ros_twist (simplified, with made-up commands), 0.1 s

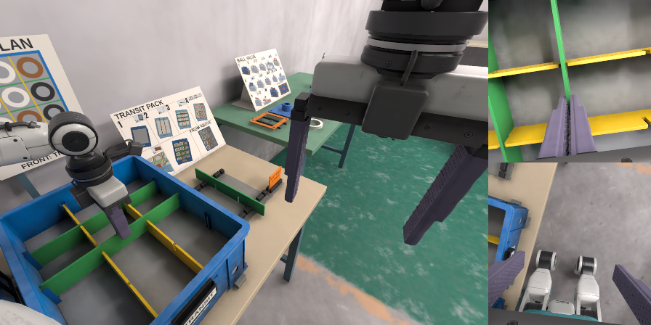R 371 15 1088, 0 0 -100, 0 -100 0, 128. L 302 443 860, 0 0 -100, -18 -98 0, 4. Base. Camera 148 41 1292, 72 38 -58, 47 -89 0

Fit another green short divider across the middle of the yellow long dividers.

right_twist: {linear: {x: 0.000, y: 0.000, z: 0.000}, angular: {x: 0.00, y: 0.00, z: 0.00}}
right_gripper: {position: 0.128}
left_twist: {linear: {x: -0.002, y: 0.000, z: -0.047}, angular: {x: 0.00, y: 0.00, z: 0.00}}
left_gripper: {position: 0.000}
cmd_vel: {linear: {x: 0.000, y: 0.000}, angular: {z: 0.00}}
